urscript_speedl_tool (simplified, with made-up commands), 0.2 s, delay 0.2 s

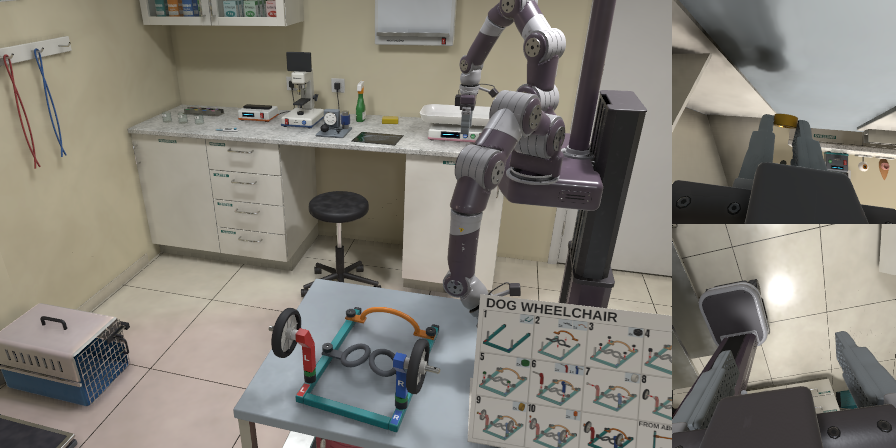R 461 563 1919, 0 100 0, 30 0 95, 94. L 422 834 1002, 67 65 -36, 51 -5 86, 21. Base. Camera 898, -1 44 90, 100 2 0

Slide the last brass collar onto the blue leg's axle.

right: speedl(in_tool([0.000, 0.000, 0.000, 0.00, 0.00, 0.00]), a=5)
right: rq_move(0)
left: speedl(in_tool([-0.112, 0.053, -0.211, -0.27, 0.90, -0.02]), a=5)
left: rq_move(255)
set_base([0.000, 0.000, 0.00])
